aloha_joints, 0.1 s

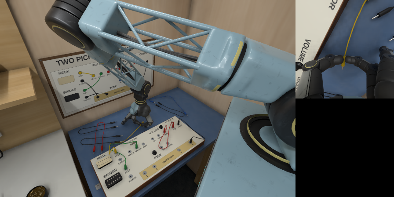R joints -13 76 -41 110 -88 -40 79, 585 -213 25, 1 1 -100, 99 16 1, 2, tips 0 -15 156, 30 108 170, 0 10 159, -30 107 170. Torso joints 777. Base. Camera 182 341 724, 44 -68 -59, -84 -55 2
[-0.223, 1.327, -0.722, 1.913, -1.534, -0.704, 1.380, 0.01, 0.000, -0.015, 0.156, 0.030, 0.108, 0.170, 0.000, 0.010, 0.159, -0.030, 0.107, 0.170, 0.777, 0.000, 0.000, 0.000]

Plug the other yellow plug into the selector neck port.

[-0.226, 1.323, -0.727, 1.914, -1.550, -0.707, 1.394, 0.00, 0.000, -0.009, 0.153, 0.030, 0.103, 0.173, 0.000, -0.001, 0.153, -0.030, 0.099, 0.175, 0.777, 0.000, 0.000, 0.000]
